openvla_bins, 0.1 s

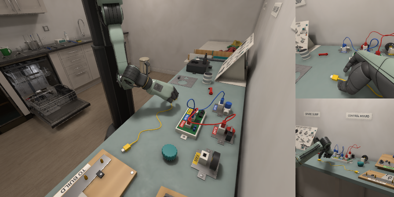R 128 -18 747, 42 33 84, 81 29 -52, 21, tips 20 28 149, 20 84 150, 8 53 89, -13 49 79. Base. Camera 459, -6 -83 -56

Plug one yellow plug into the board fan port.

134 127 134 128 127 127 46 128 128 128 128 128 128 128 128 128 128 128 128 128 128 128
